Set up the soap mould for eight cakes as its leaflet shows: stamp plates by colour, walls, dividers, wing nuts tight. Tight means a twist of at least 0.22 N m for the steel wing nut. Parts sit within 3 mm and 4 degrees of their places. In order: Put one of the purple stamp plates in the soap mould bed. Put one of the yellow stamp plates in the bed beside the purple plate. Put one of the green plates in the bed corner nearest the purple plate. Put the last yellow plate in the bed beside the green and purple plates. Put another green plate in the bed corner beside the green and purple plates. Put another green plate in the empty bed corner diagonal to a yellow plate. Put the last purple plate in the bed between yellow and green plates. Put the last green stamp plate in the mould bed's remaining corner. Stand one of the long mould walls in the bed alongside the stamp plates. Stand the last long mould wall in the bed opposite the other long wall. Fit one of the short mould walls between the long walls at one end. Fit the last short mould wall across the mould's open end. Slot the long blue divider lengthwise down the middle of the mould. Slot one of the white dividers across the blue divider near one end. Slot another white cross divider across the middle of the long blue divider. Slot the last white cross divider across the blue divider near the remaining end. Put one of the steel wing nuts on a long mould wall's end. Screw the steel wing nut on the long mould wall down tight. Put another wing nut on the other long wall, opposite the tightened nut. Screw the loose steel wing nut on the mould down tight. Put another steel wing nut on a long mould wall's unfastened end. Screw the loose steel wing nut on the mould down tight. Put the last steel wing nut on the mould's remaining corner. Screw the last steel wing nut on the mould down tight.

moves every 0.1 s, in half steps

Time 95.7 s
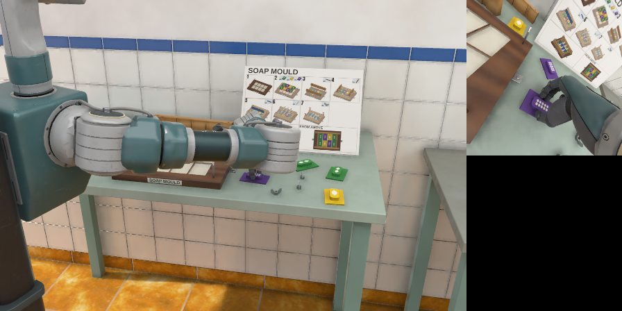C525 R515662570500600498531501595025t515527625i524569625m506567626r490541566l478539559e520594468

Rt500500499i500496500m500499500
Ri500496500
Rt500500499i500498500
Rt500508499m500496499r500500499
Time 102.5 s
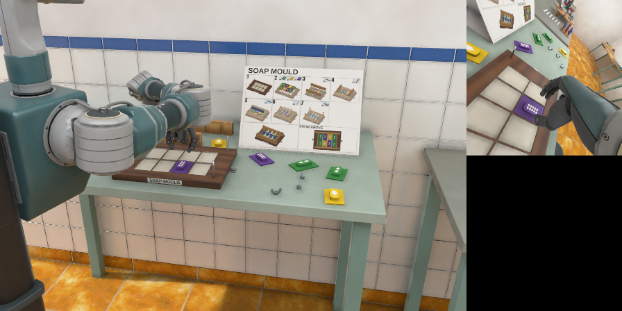C525 R458644583501600500598499478043t515518624i524576625m507576626r490540566l478539559e474588518

R500502502 B528507507
B536509510
B542511511
B546511512
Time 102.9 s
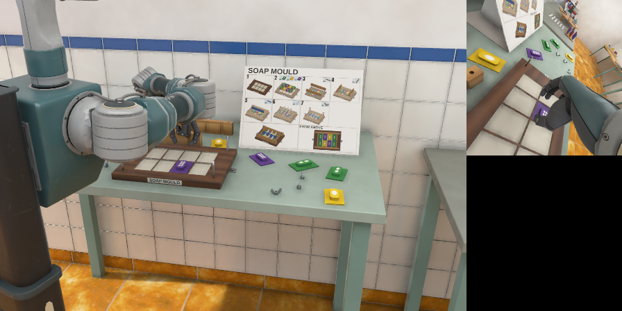C525 R459644599501600500598499481043t515518624i524576625m507576626r490540566l478539559e476588534

B548512512
B548512513
B545511512
B541510511
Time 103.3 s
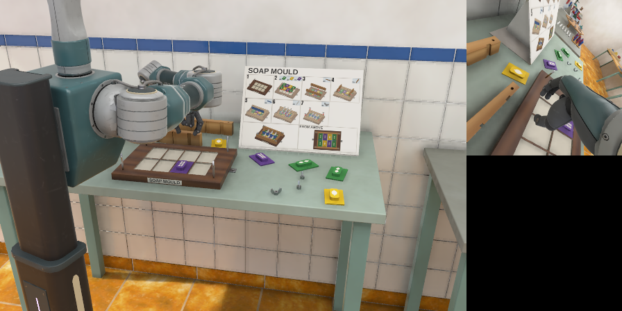C525 R460644621501600499599499485043t515518624i524576625m507576626r490540566l478539559e480588556

B535509510
B528507508
B520504505
B510502502
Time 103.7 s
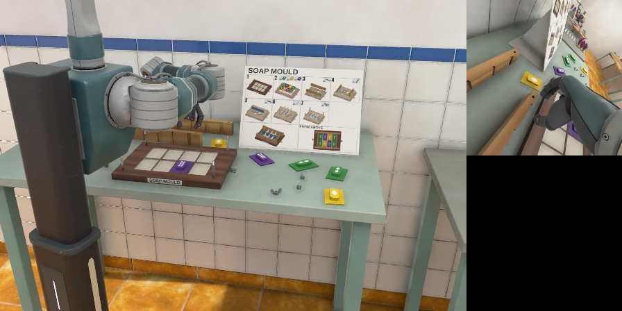C525 R459644635501600499599499487043t515518624i524576625m507576626r490540566l478539559e481588571

hold
hold
hold
hold
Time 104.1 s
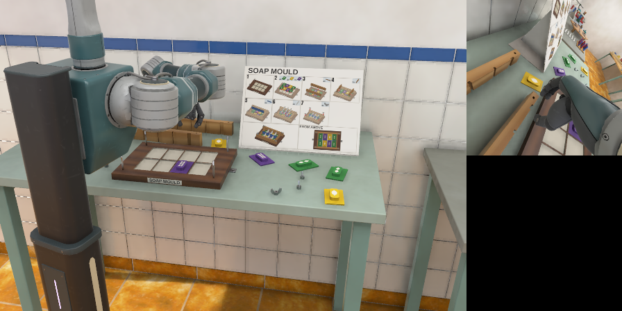C525 R460644635501600500599499487043t515518624i524576625m507576626r490540566l478539559e481588571

hold
hold
hold
R498496498
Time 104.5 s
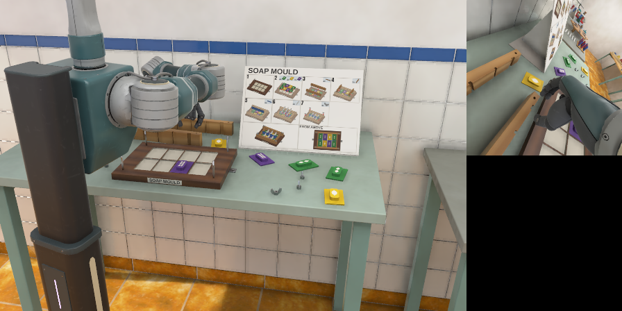C525 R460644635501600500599499487043t515518624i524576625m507576626r490540566l478539559e481588571

R501486496
R505476493
R526470476e541470487
R550470456e569452475
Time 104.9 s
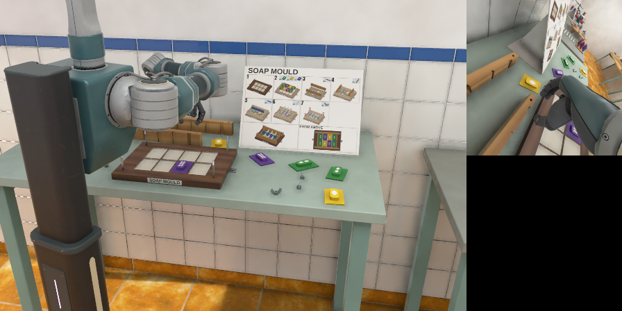C525 R462640633501600500599499487043t515518624i524576625m507576626r490540566l478539559e485584570

R574480436
R588492422
R596500415
R598498415
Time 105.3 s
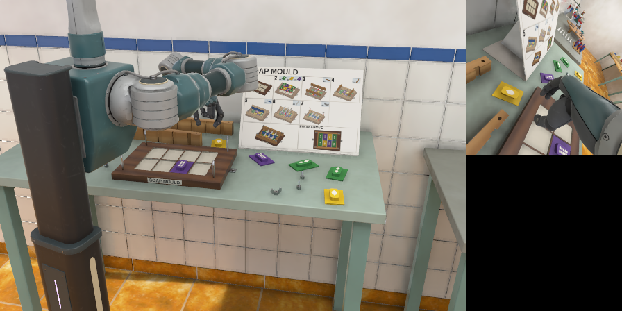C525 R480638618501600500599500487043t515518624i524576625m507576626r490540566l478539560e506579559

R596498415500502500500
R593500417
R593500417
R595500417
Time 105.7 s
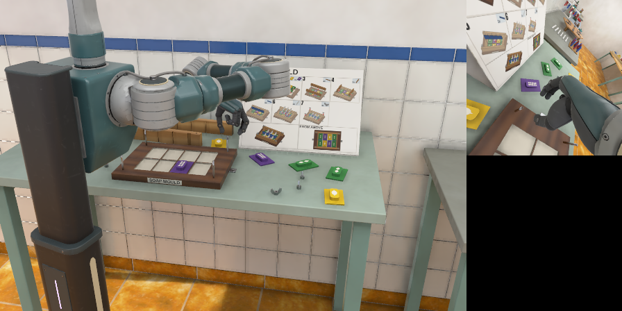C525 R500638600500600501599500486043t515518624i524576625m507576626r490540566l478539560e525578540

R595498417
R595498417e539406403
R595498417e524380407
R598494413e530436385
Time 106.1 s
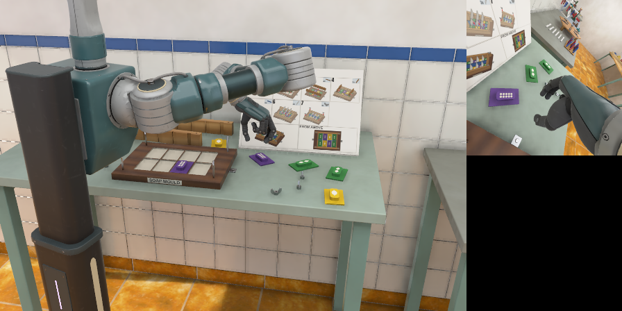C525 R520638583500600500599500487043t515518624i524576625m507576626r490540566l478539560e535564519

R598498411e533502376
R598502413498502500500e525520378
R597498417
R593498417
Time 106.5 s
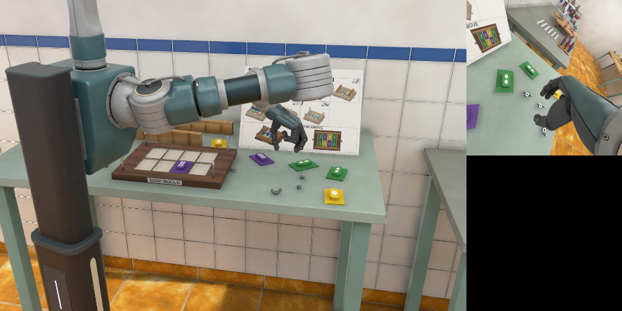C525 R541638565499600500599501486043t515518624i524576625m507576626r490540566l478539560e540566493

R593498417
R593502417
R591518418
R584538425
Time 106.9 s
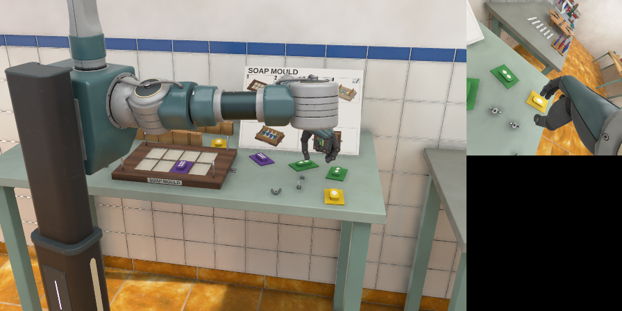C525 R561639548499600500599501486043t515518624i524576625m507576626r490540566l478539560e538573470

R560560447
R532572469
R512560488
R501538496
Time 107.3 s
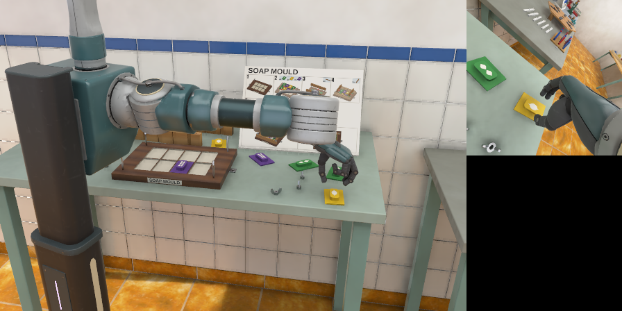C525 R570653540499600499599501486043t515518624i524576625m507576626r490540566l478539560e537577465

R496518499
hold
hold
hold
R500510502500502500500
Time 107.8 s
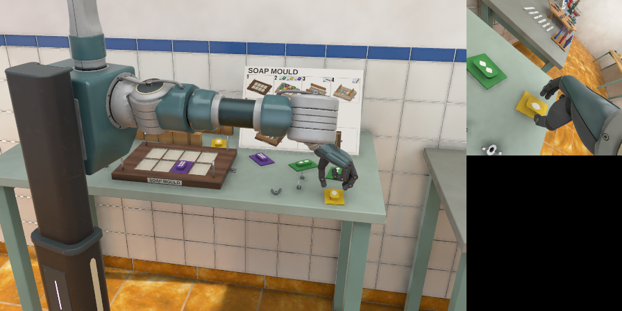C525 R570655540499600499599500485043t515518624i524576625m507576626r490540566l478539560e537578465

R500524502
R500532500500502502500
R500528498t500503500i500498500m500497500
R498516500t500505500i500495500m500494500
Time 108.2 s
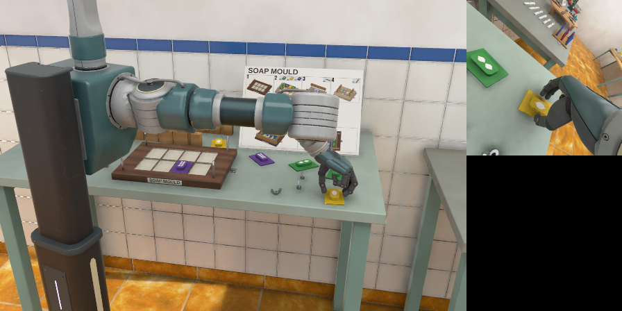C525 R571661540498600499599502484042t515518624i524575625m507575626r490540566l478539560e538578468

R496504499t500505500
Rt500505500i500495500m500494500
Rt500504500i500495500m500494500
Rt500504500m500494500
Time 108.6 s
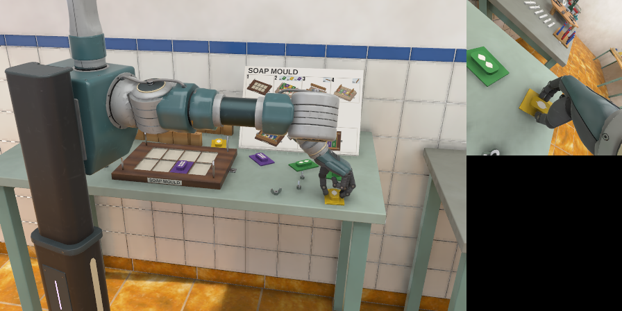C525 R571662540498600499599501484029t515524625i524569625m507568626r490540566l478539560e538578469

Rt500505500i500495500m500494500
Rt500505500i500495500m500494500
Rt500500499i500495500m500499499
Rt500503499i500499500m499497499
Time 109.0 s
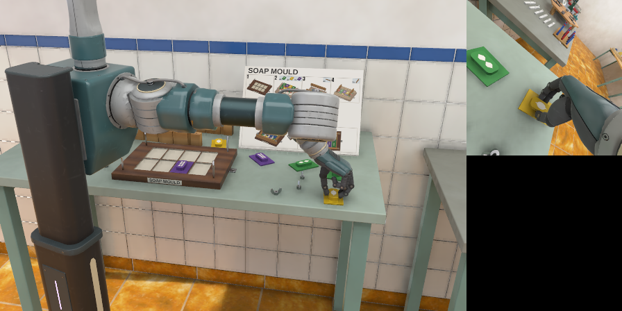C525 R571662540498600499599501484023t515526625i524564626m507564626r490540566l478539560e538578469

Rt501510498i500498499m499495498r500500499l501500499
Rt501516496i499496498m499493497r500500497l501500497
R498496500t501519495i499493498m500491497
R496484499t501517495r500500497
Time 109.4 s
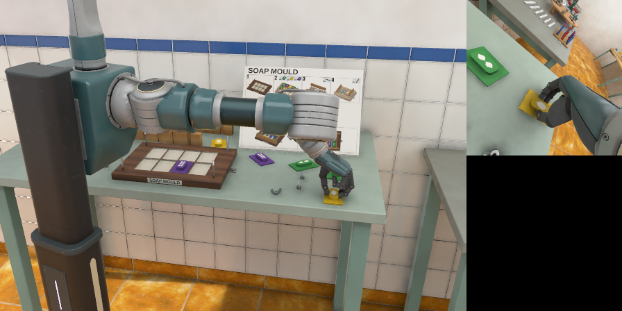C525 R571662540498600499599501484021t515527624i524564625m506563626r490540564l479539557e538578469

R496468499r500500497l501500498
R489442502m499491496l501500498
R479420506r500500497l500500498
R453410514t501516496l500500498
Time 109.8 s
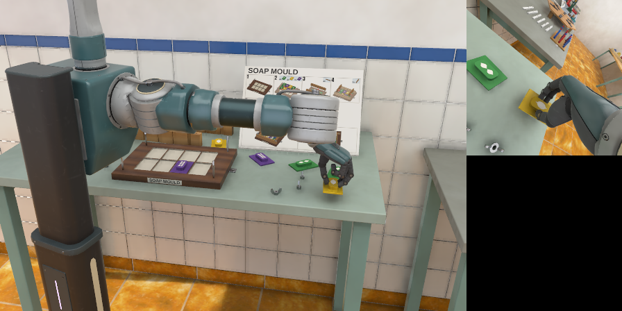C525 R569651541499600500599501484021t515528624i524564625m506563626r490540561l479539555e537577465

R425414524r500501497l500500498
R401440534498500498500
R385466541r500501498l500501498
R377488544496502499500
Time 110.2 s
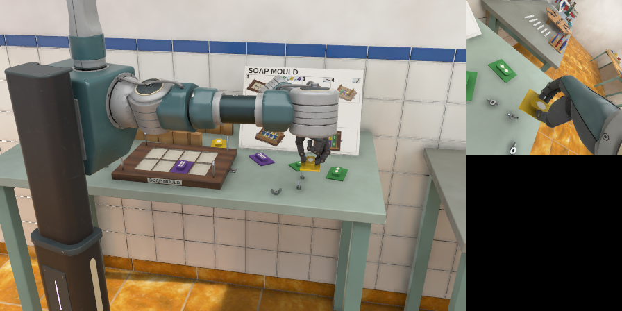C525 R551638547500600499599500484021t515528624i524564625m506563626r490541558l479540553e538574471

R373496543
R373502543498502500500r500501499l500501499
R373502543498502498500
R371502543e489474634
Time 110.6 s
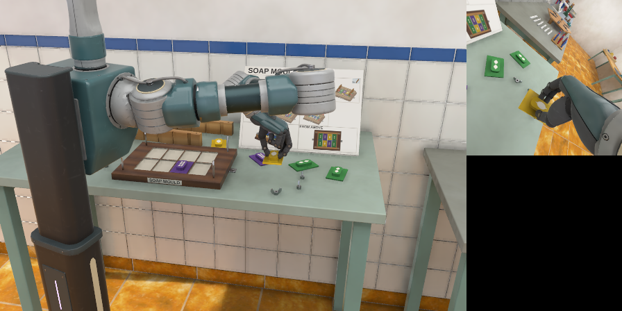C525 R525637556502600498598498482021t515528624i524564625m506563626r490542557l478541551e540570493

R371500545t500516496r499501499l500501500e469448647
R371500543498502500500e452436650
R371500541e434440647
R373500541498502500500e417444640
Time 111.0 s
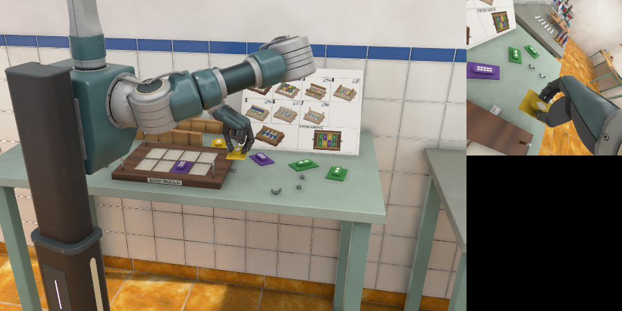C525 R499637565503600497598496482021t515527625i524564625m506563626r489543556l478542551e531559525

R373500541496502499500e404452632
R373500541e395464618
R373500543498502500500e401492603
R373500541e408518590
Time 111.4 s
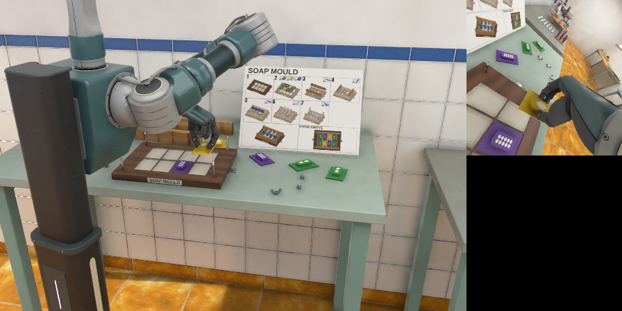C525 R474637574505600495598494481021t515527625i524564625m506563626r489543556l478542551e510552550

R376504540e407528580
R380516538498500500500e402534573
R388532536e410560564
R418556527498502500500e441596547
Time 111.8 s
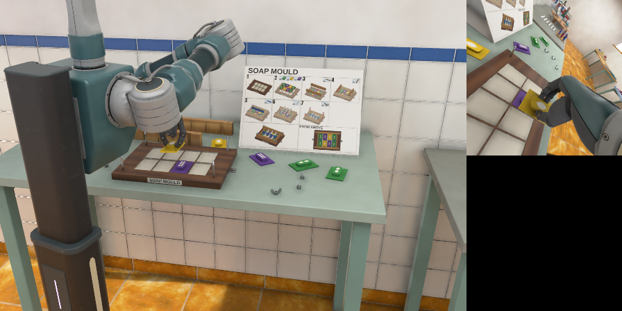C525 R449640583506600494598493480021t515527625i524564625m506563626r489543556l478542551e490560566

R453572514500502500500e477620527
R483564505e498604510
R496542499
R500518498e509540495
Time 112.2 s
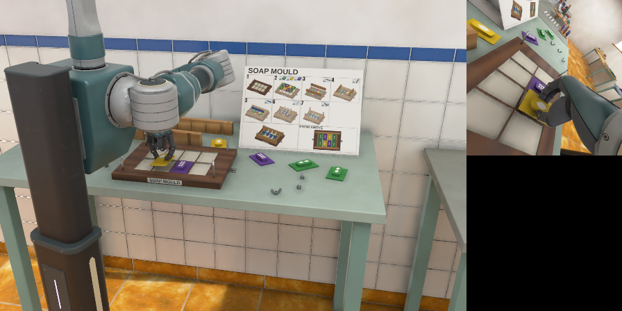C525 R443653585506600493598493479021t515527625i524564625m506563626r489543556l478542551e487579570

Re507520497
R500502498
hold
hold
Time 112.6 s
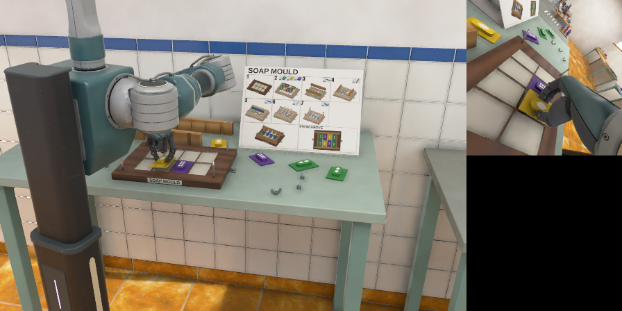C525 R443654585505600494598493480021t515527625i524564625m506563626r489543556l478542551e487582570

hold
R502502498500498500500
R504506499
R504508499500498500500i498492497m500492497
R500508498
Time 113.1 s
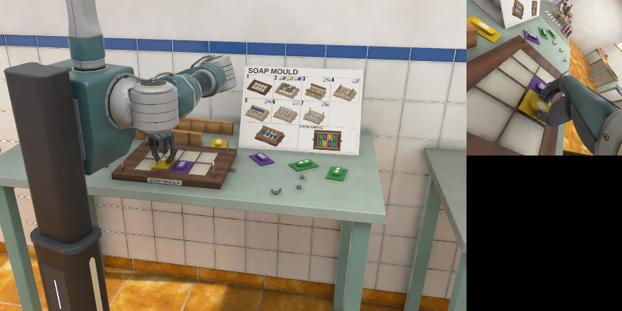C525 R444655585505600494598494481021t515527625i524564625m506563626r489543556l478542551e488582569

R498506500
hold
R496500501e498512500
R496500501e500518498
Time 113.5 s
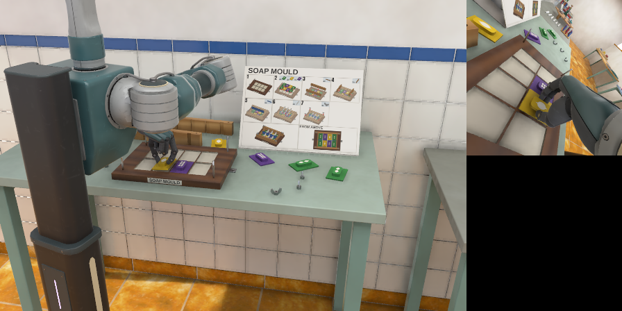C525 R444655585505600494598494481021t515527625i523563625m506563626r489543556l478542551e488584569

R498504500502500500500e502508498
R498506498504500503500e502490500
R501508496507500505500e509486497
R501508496511500508500e515486494
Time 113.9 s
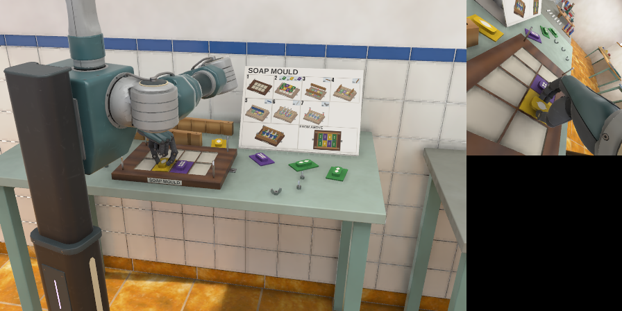C525 R444657585504600497598496481021t514528625i523564625m506564626r489543556l478542551e489583569

R501504496507500507500e515486494
hold
hold
hold
R498500500t501508498i500496499m500496498
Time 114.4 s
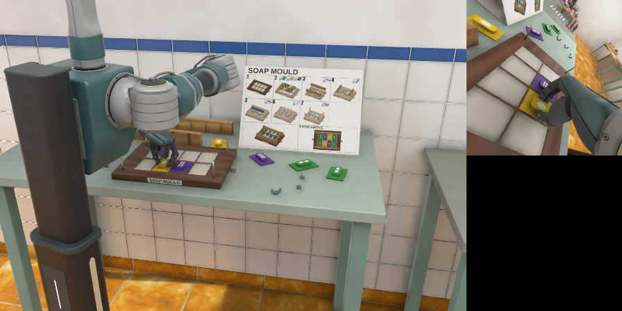C525 R444657585500600499598500481021t514527625i523564625m506564626r489543556l478542551e490581568

Rt501500500i500499500m500499500
Rt500499500i500501500m500501500
Rt500499500i500502500m500502500
Rt500498500i500502500m500502500
Rt500498500i500503500m500503500
Rt500497500m500503500
Rt500499500m500504500r500500503l501498502
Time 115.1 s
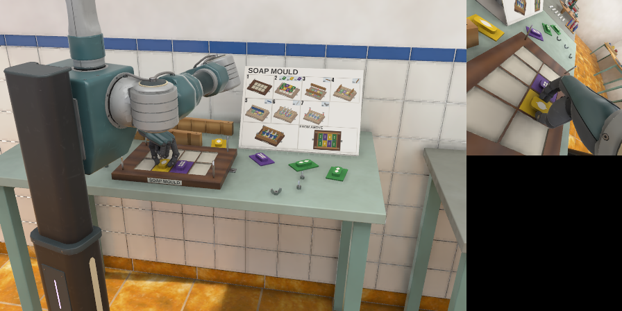C525 R444657585500600499598500481029t514524625i523568625m506568626r489543556l478542551e490582568

Rm500502499r500499504l500499503
Rr501497505l501498505
R498492498t501496500i501506501m500504500r500498505l500499503
R498478498t501494500i501507500m500506500r500500504l500500502
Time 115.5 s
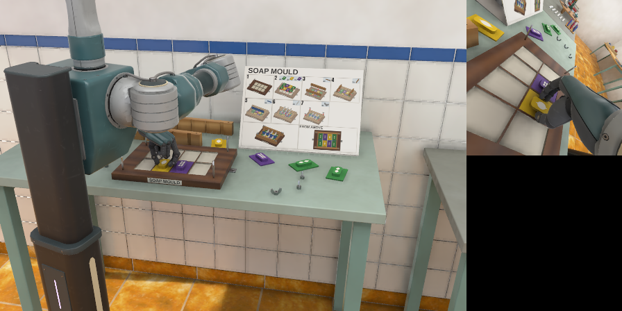C525 R444657585500600499598500481032t515523625i523569625m506570625r490540562l478540556e490581568

R512462500500504500500r500501503l500500502
R534448502500508500500i500503500r500500502e514406488
R568452504500516500500t500499500r500500502e537402474
R602472507502526500500l501500502e566446457
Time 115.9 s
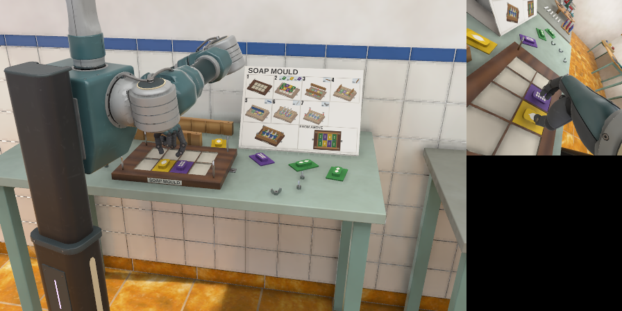C525 R451648586501600500597499475043t515518625i524576626m506575625r490540565l478540558e495567565

R627494507500532500500r500500501e587482444
R634500509500532500500e573470443
R632498508500532500500l500499501e565472442
R628496510500532498500e560486443
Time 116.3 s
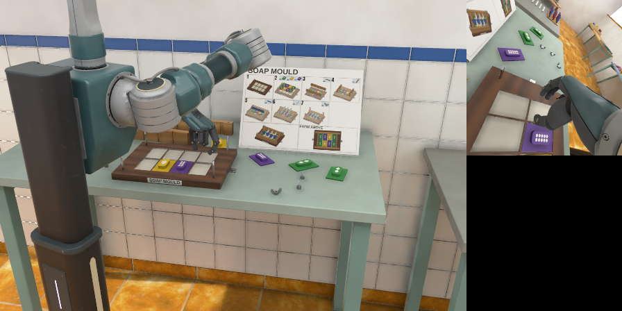C525 R479647587500600500588500453043t515517625i524576626m506575625r490540566l479540559e511562553

R628498510500532498500e556498445
R630498510500532498500
R631498508500532500500
R629500508500532500500
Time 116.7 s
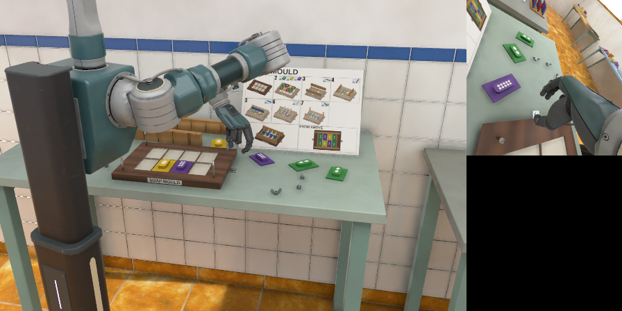C525 R507647589499600499575500434043t515517625i524576626m506575625r490540566l478539560e521562542

R629500508500532498500
R629498508500530498500
R631498508500530498500
R629498508500532498500
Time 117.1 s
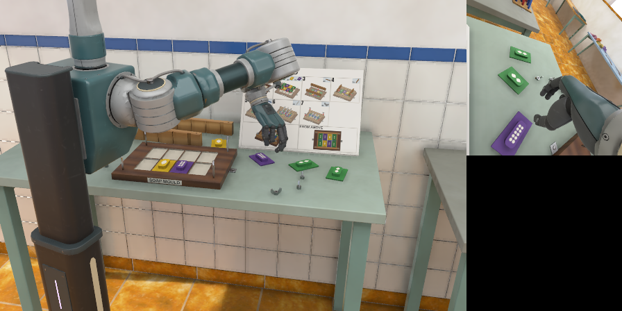C525 R535647591499600499558500418043t515517625i524576626m506575625r490540566l478539560e526566537

R616506508500530498500
R596522506500524498500
R564532505500516498500
R528534503
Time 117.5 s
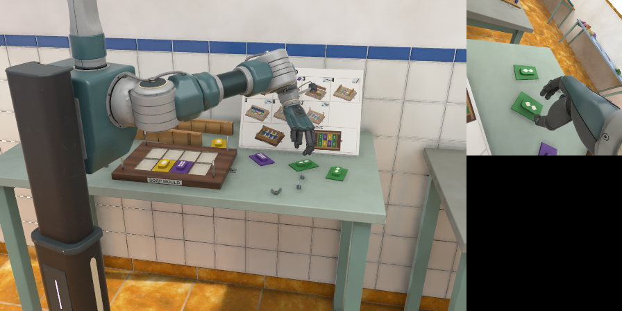C525 R556651592499600499542499409043t515517625i524576626m506575625r490540566l478539560e524574541

R504524501
R496510499
R496502499502500498500
hold
